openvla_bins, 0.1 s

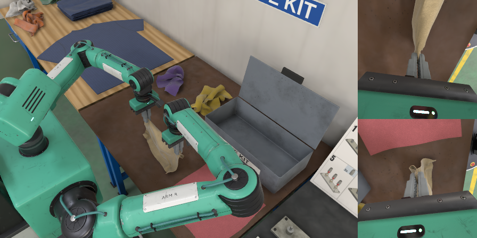R -2 119 1133, 1 71 71, -79 44 -43, 5. L -133 -1 1252, 3 69 72, -79 46 -41, 4. Base. Camera 1012, -2 -70 -71

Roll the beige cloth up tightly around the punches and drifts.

132 124 129 128 128 128 16 131 124 128 128 128 128 0 128 128 128
